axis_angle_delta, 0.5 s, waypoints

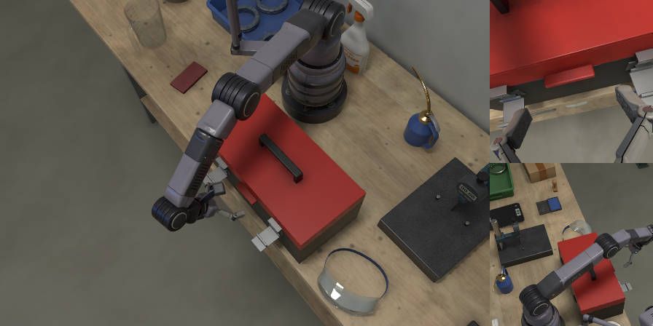R 442 -185 169, -50 50 -70, 70 71 0, 87. Camera 841 -11 1166, -45 -14 -89, -13 99 -9

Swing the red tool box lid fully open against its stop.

position: -3.3 3.0 -3.7; rotation: -0.15 -0.69 -0.71 0.7; gripper: 8.2
